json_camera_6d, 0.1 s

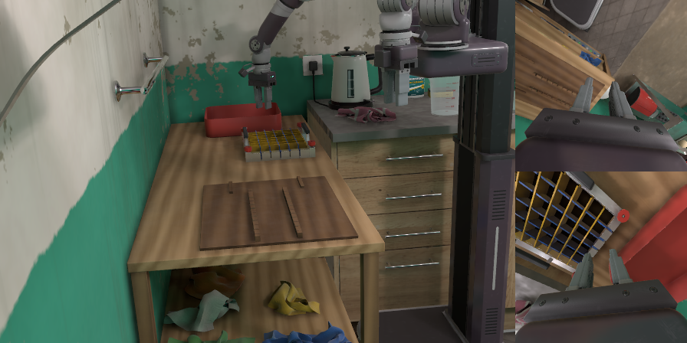R 22 -246 2235, 6 95 30, -77 -14 62, 32. L 316 -167 1384, 7 95 30, 44 24 -86, 32. Base. Camera 571, -6 -95 -30
{"right": {"position": [0.022, -0.246, 2.235], "rotation": [-0.629, 0.270, -0.729, -0.775, -0.142, 0.616], "gripper": 0.032}, "left": {"position": [0.316, -0.167, 1.384], "rotation": [0.893, -0.198, 0.404, 0.444, 0.239, -0.863], "gripper": 0.032}, "base": [0.000, 0.000, 0.000]}

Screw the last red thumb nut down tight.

{"right": {"position": [0.034, -0.246, 2.236], "rotation": [-0.492, 0.291, -0.820, -0.868, -0.094, 0.488], "gripper": 0.032}, "left": {"position": [0.277, -0.157, 1.425], "rotation": [0.877, -0.202, 0.436, 0.475, 0.238, -0.847], "gripper": 0.032}, "base": [0.000, 0.000, 0.000]}
